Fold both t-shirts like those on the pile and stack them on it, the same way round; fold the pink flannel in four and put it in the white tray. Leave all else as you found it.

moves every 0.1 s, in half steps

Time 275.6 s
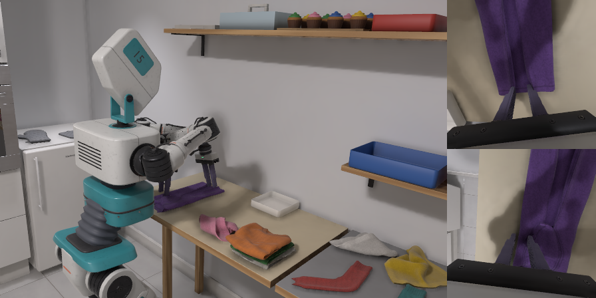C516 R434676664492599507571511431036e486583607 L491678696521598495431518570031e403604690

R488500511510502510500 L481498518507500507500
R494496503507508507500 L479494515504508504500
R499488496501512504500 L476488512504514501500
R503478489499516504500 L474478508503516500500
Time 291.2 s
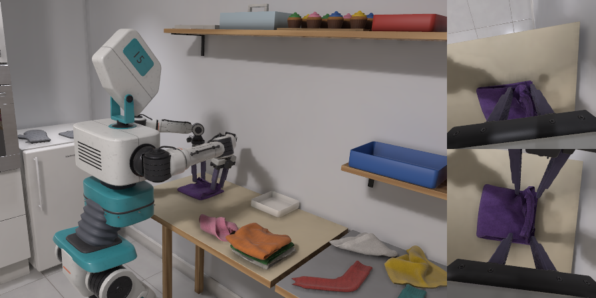C516 R497674681481597513570503572048e501597598 L474675704505599490570503571048e397601694

R503502509506500494500 L510504504507500493500
R510504513509500492500 L514504509507500493500
R514506517509500492503 L515506513507500493503
R515506519507500493500 L520506514507500493500
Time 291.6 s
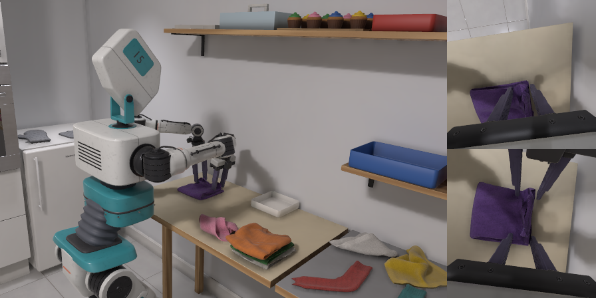C516 R499675684487597519570496572048e502597597 L477675705510599495570496571048e396602694

R517504520507500493500 L520504517509500492500
R517502520509500492500 L521502519509500492500
R519502523510500490503 L521502522509500492500
R521502524510500490497 L524502522509500492500
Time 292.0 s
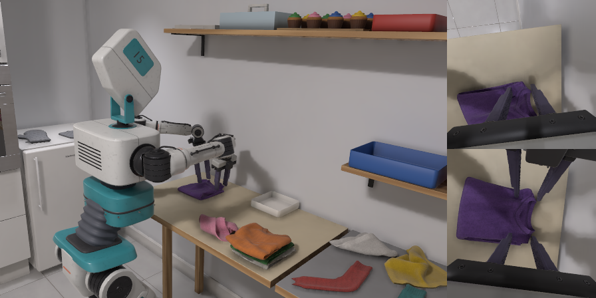C516 R502676687492597524569488571051e501597598 L481676709515599501570489571051e397602694

R522502526510500490500 L525502523510500490500
R524502524510500490500 L525500523510500490500
R521502522510500490500 L522500520507500490500
R517502517510500490500e501490499 L518500516507500490500
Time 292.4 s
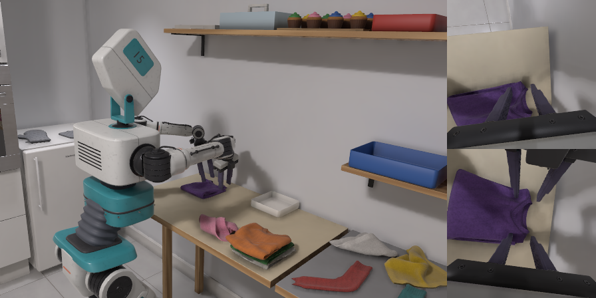C516 R508676693500595532568477570048e501598598 L486676714523597508569478570051e398603693

R510500513509500492500e504488493 L511500512509500492500
R504494504 L503496506506500494500
R500490500 L499490501500500497500
R500480497500500500503 L497480500497500500500
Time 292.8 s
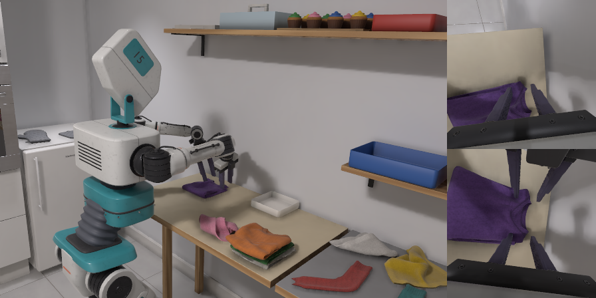C516 R509675695503593536567472569048e501596598 L488675716527596511567473569051e396603694

R497472494499500501500 L494472497497500500500
R494464491 L493464493497500500500e489476505
R492458489499500501500 L489460491497500500500
R490454484497500503500 L485454490496500501500
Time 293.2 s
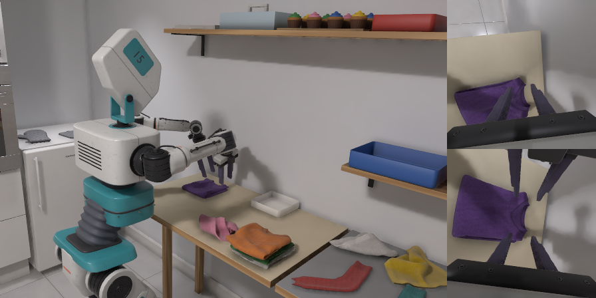C516 R508668693503594535567473569051e503591596 L486668715527596509567474569051e394599695

R488456484 L483456488
R492472489 L489472491
hold
L500500500
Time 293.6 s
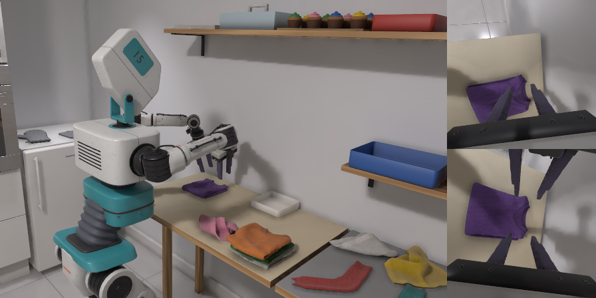C516 R506661691502594534567474569051e504587593 L484662713527596508568475570051e391596696

hold
R497500497499500501497 L497500497499502499497
R480500483497500500497 L483500483497502500497
R465502467494502500500 L465502467497500503500
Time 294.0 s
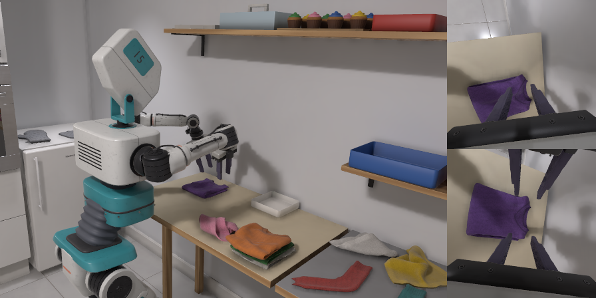C516 R506662690501594533567475569051e505586593 L483662712527596507568476569050e389596697

R461502460494502500500 L460500461
R460502461493500501500 L461502463497500503500e463492511
R462504464493500501500 L462504464e467494509
R465504467493500501500 L464504465497500503500e476496507
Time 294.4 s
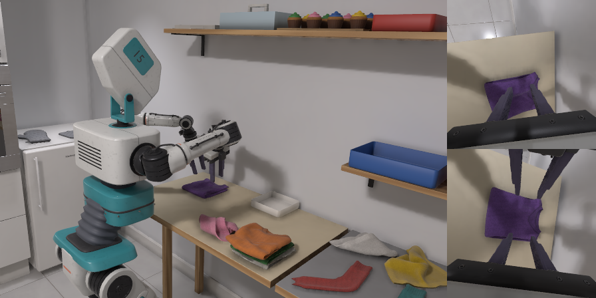C516 R496662681502596529568478570048e507581589 L473662703525597506568478570048e381595700

R468504467493502501500 L468506467496500504497e474498505
R469504468492502500497 L471504470
R474504473 L472506471497500503500
R474512473 L474510473
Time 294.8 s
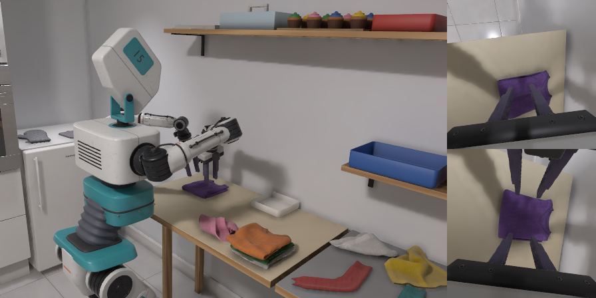C516 R490663675502597525569481570048e507578588 L467663697524597504568480570045e376595701

R476514476 L476514476
R478516477497500500500 L476518476
R479520478 L476520478499500501500
R479524478 L481522480
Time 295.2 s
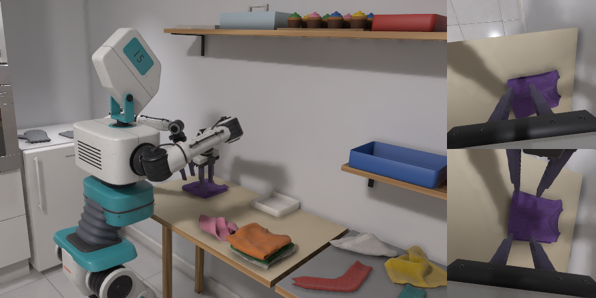C516 R484667669502597523569482570045e508577586 L461667691523597503569481570045e372596702

R482526481499500501500 L483526480499500501500
R485524484 L483526483
R492516491 L489516491
hold
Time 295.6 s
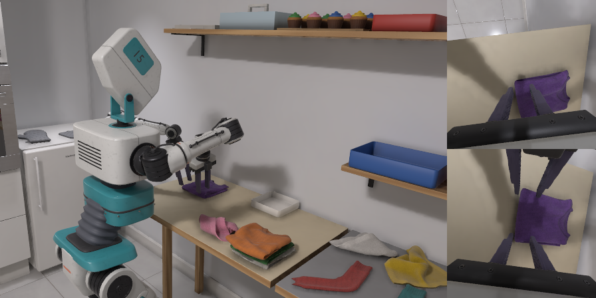C516 R481671666502597523569482570045e508579586 L458671687522597503569482570045e370598702

hold
hold
R500508500 L501508499
R500516500 L501518499
R500520500 L500522500501500501500
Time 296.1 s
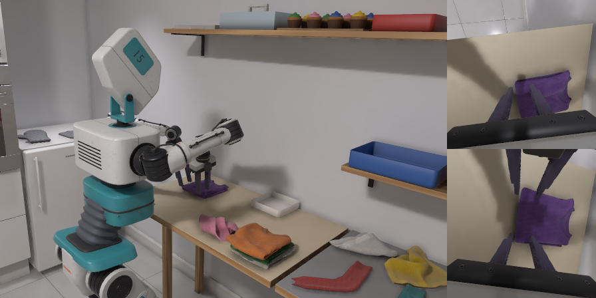C516 R481673665502597523569483570045e508580587 L458674687522597503569482570045e370599702

R501520501 L501520501
R503520500499500499500 L501520501501500501500e510500499
R501520499 L500520500
R500516500 L500514500
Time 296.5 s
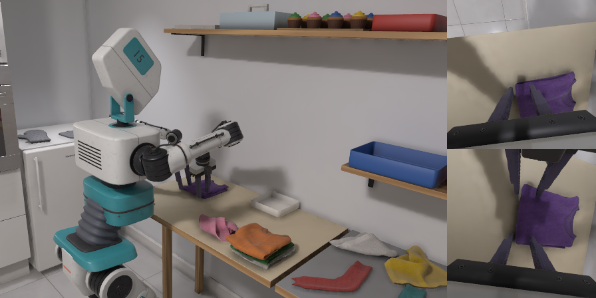C516 R481678666502598522569483570045e508582588 L458678687521598504569482570045e372600702

R500510500 L499510499
R500508500 L499508499
R500508500 L500508500
R500510500 L500508500
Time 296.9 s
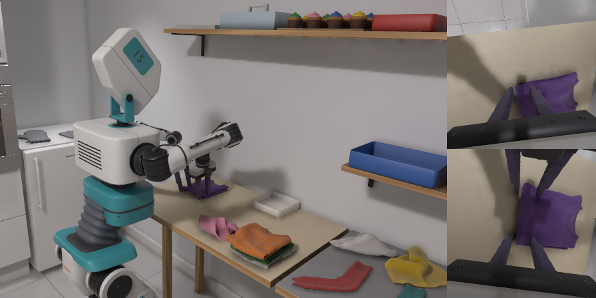C516 R481680666502598522569482570045e508583588 L458680687521598504569482570045e372601702

R500508500500500500495 L500508500500500500496
R501508501499500501500 L501508501499500501500
R503508503497500503491 L503508503497500503491
R504508504 L504508504
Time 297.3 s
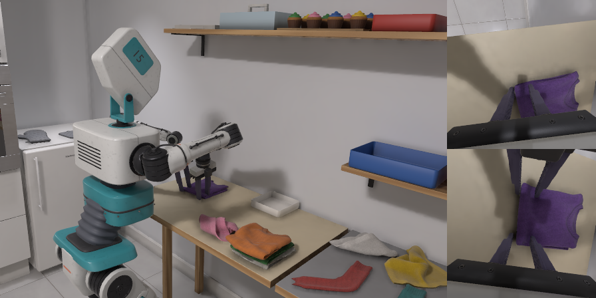C516 R481680666501598521569484571039e508584589 L458680687520598503569484570036e373601701

R506506506499500501493 L506506506499500501495
R504506507 L507506507499500501500
R506504506499500501495 L506504506499500501495
L504504504499500501500
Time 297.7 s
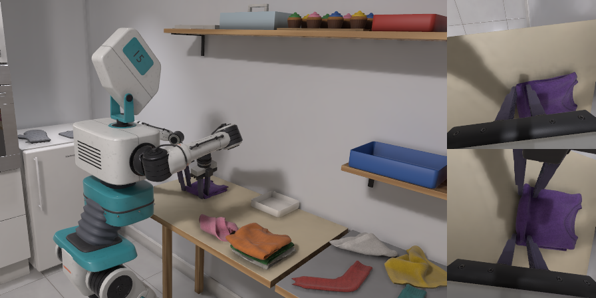C516 R482680667501598520569485571028e508585589 L459680688519598502569485571027e374602701

R506504503497500503495 L504504504499500501495
R507504504 L504504504497500503500
R504506504497500503495 L504506504497500503495
R506506503 L504504504
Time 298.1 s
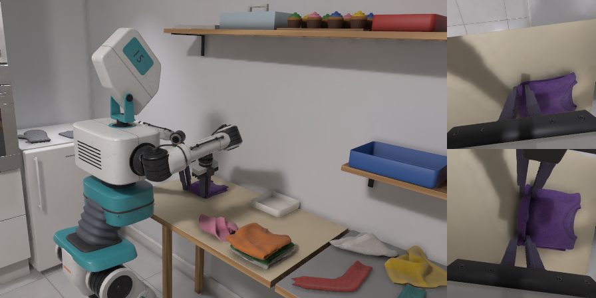C516 R483680668499598519569487571019e508586589 L460680689518598501569487571018e375602701

R504506501497500503494 L504506504497500503495
R506506503 L504506504
R504506504497500503500 L501506504497500503500
L501506504
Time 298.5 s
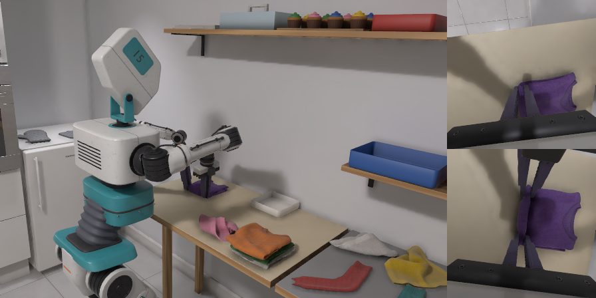C516 R484680668497598518569489571015e508587590 L461680690517599499570489571014e376602701

hold
R503506500
R503506500500500500495 L500506503501500501495
hold
R504504501499500499494
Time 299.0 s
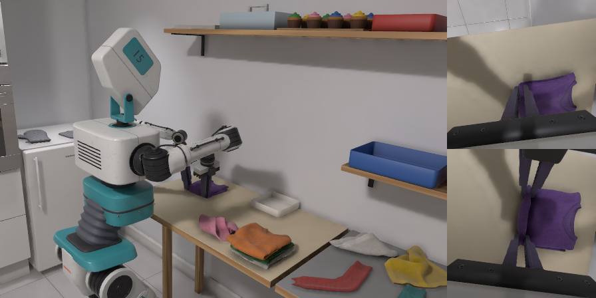C516 R484680668497598518569489571015e508587590 L461680690517599499570489571011e377602701

R504504501499500499504
hold
hold
R500506500499500501504 L499506501499500501496
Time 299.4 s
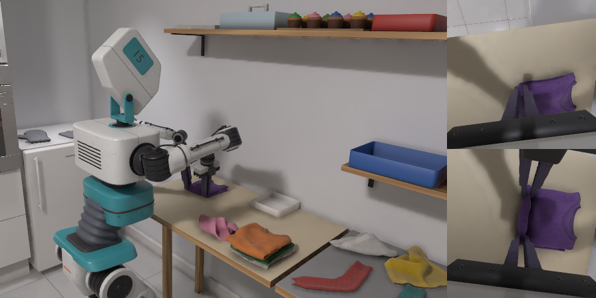C516 R484680669498598518569489571012e508587590 L461680690517599499570489571011e377602701

R501506501
L500506503
R503504500500502500504
L499506501500500500497
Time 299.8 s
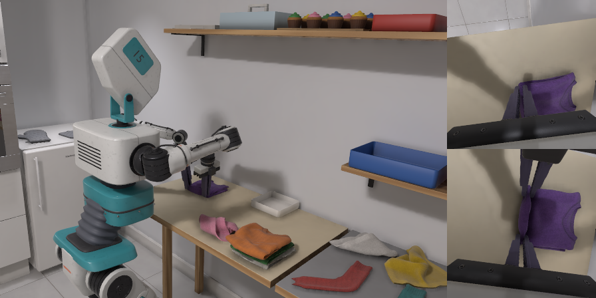C516 R484680669497598518569489571009e508587590 L462680690517599499570489571009e377602701

hold
hold
L499506501500498503500
R501506501500500500490
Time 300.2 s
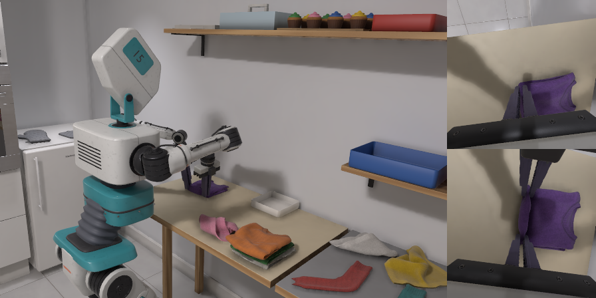C516 R484680669497598518570489571009e508587590 L462680690517599499570489571008e377602701

hold
L500504503
R501504499
hold
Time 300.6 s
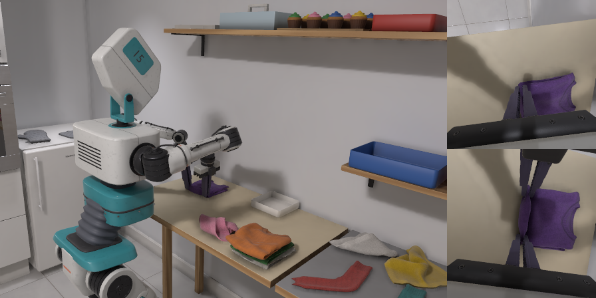C516 R484680669497598518570489571008e508587590 L462680690516599499569489571008e377602701

L499506501
R500506500497500500500
hold
hold
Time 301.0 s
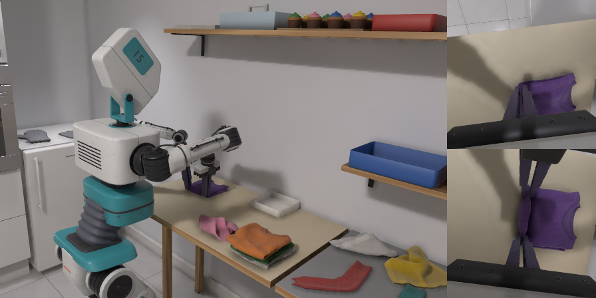C516 R484680669497598517570489571008e507587590 L462680690517599499569489571008e377602701

R501488499500498500500 L500488503500500500500
R503472500 L501472504499500499500
R504464501500498500500e497476497 L503464503499498499500
R506462503500498500500 L504462501499498499500
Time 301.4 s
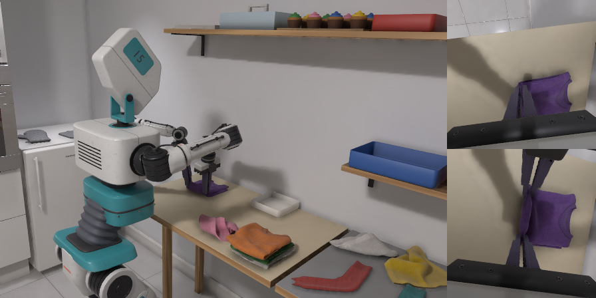C516 R485675669497598518569489572007e507584589 L462675691517598498569489572007e376600701

R507460504 L506460503500498497500
R510460504500498500500 L507458504500498497500
R510458504 L508458503499498499500e504478499
R511458506499496499500 L511458503497498497500e501474499
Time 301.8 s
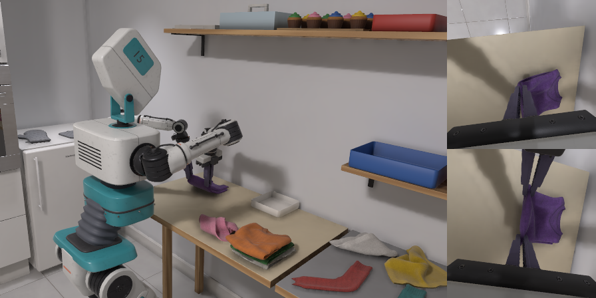C516 R487666670497598518568489573007e507580588 L464666692519598498567488573007e376596701

R513458507500492497500 L511460503499494496500e501480499
R517456509504490496500 L513456504499490496500
R524454507504488496500 L517454500499488496500
R528452509504486496500 L521454499500488494500
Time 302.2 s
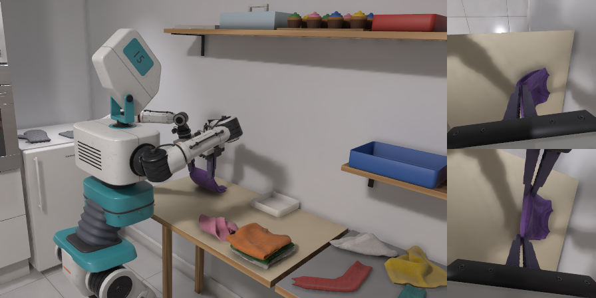C516 R490657672498598519563486577007e507577586 L466657692522598498563487577007e377592701

R534454512504488496500 L524452499499488493500
R537454512506488494500 L527452499499488493500
R538454511506486494500 L528454498499488496500
R539454509506486494500 L528454495499488496500
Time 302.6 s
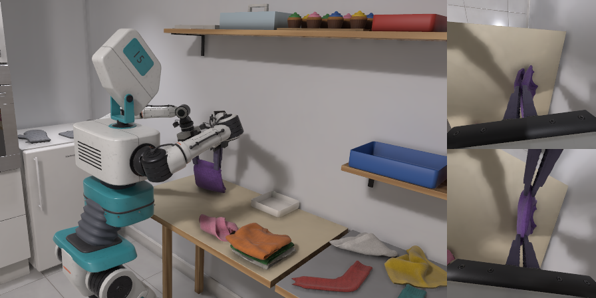C516 R498645674500597523553481583007e508574584 L472645692527596500554485583007e380588699

R539458509504488496500 L528458492499488493500
R538460508503488494500 L528460492499488493500
R535464505503486494500 L528462492502486493500
R535464505504484493500 L527466488504484493500e516474490
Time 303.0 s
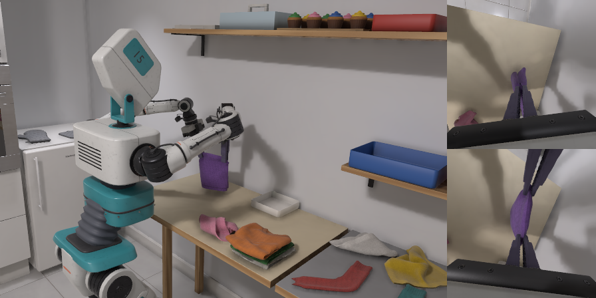C516 R507636676500597526544477587007e508573583 L478636690531595502545483588007e384585698

R537466503504484493500 L529466486506484494500e519470488
R537466501503484494500 L529466486506482494500
R538468499503482494500 L531468484504482493500
R538468499503482494500 L533468479504484493500
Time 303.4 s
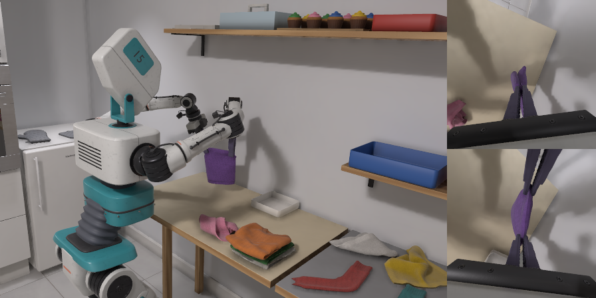C516 R515629676501596528531473591007e508572582 L485629687535593510532478592007e389579695

R540470498504484493500 L533468479507484493500
R538472496504484493500 L534470478506484494500
R540472495503484494500 L537472475504482493500
R541474494503484494500 L539472474504482493500
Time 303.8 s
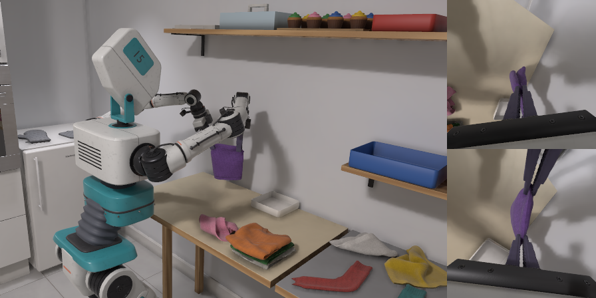C516 R524622675501595531518469593007e509571582 L493622682537591519519473594007e397574690

R541476494503482494500 L539474474506484492500
R541476494503482494500 L539476471506484492500
R540476492502484493500 L540478470506484494500e542476460
R540480492503486492500 L536480471506484494500e537474458
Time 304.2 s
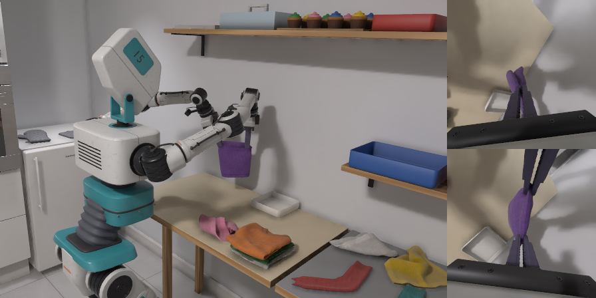C516 R533617674501594533505467594007e508571582 L502617675539588527505468595007e406570682

R526488495501490496500 L523486481e523488475
hold
L499500501499500499500
R500500500
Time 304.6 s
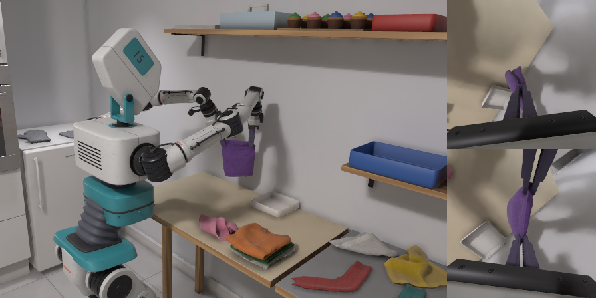C516 R536615673501594534500466594007e508571583 L504615673539587530501467594007e408568679

hold
hold
hold
L500500500
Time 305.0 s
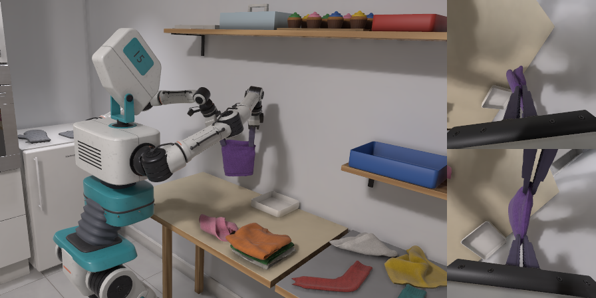C516 R536615673501594534500466594007e508571583 L504615673539587530501467594007e408568679

hold
hold
hold
hold
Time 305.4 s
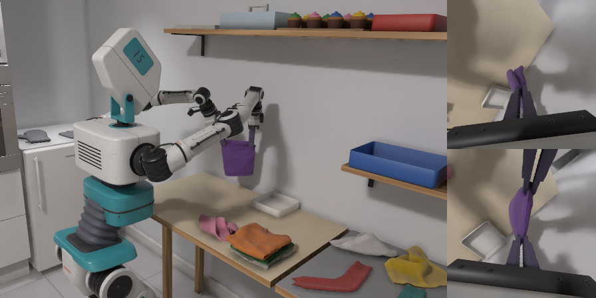C516 R536615673501594534500466594007e508571583 L504615673539587530501467594007e408568679

hold
hold
hold
hold
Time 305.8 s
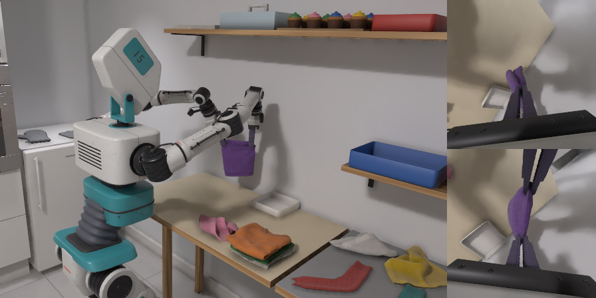C516 R536615673501594534500466594007e508571583 L504615673539587530501467594007e408568679

hold
hold
hold
B500500495
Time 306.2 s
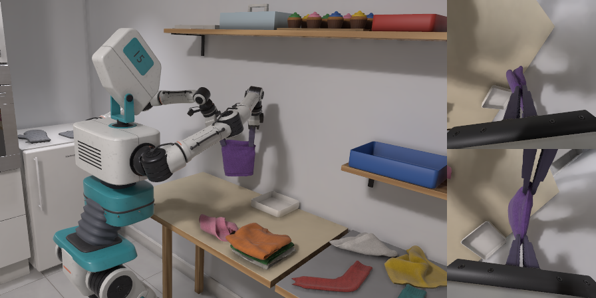C516 R536615673501594534500466594007e508571583 L504615673539587530501467594007e408568679

B500500484
B500500472
R503500497 L503500497 B500500461
R503500497 B500500451
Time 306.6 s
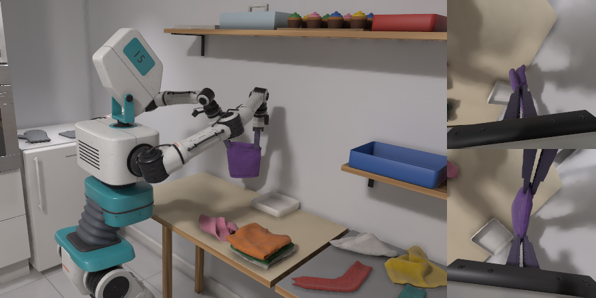C516 R543615662504594533508466594007e508571574 L512615664542587527508467594007e417568678

B500500442
B500500435
R500500497 L501500498 B500500429
B500500425
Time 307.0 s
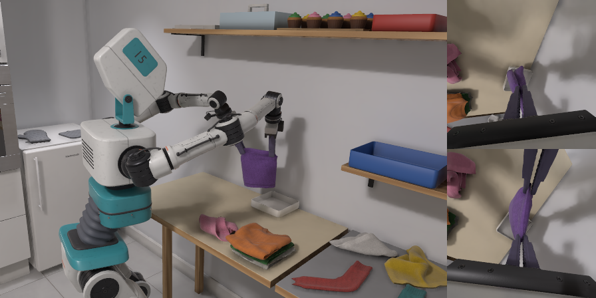C516 R558615631510594532526466591007e506571552 L528616640546587518527467591007e437568671

B500500424
L498498499 B500500425
R500500500500502500500 B500500427
R500500500 B500500431
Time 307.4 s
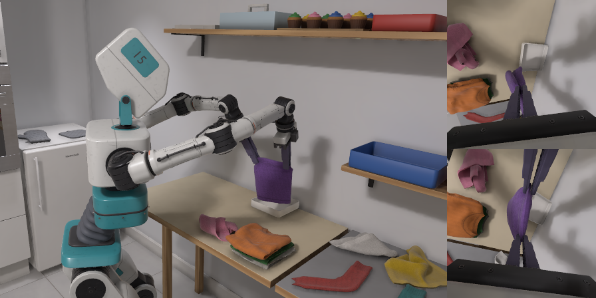C516 R567615592518594529546466582007e498571526 L539615607549587507547467582007e458568659

B500500438
B500500445
R500500502 B500500454
R500500502 L500500502500500500500 B500500465
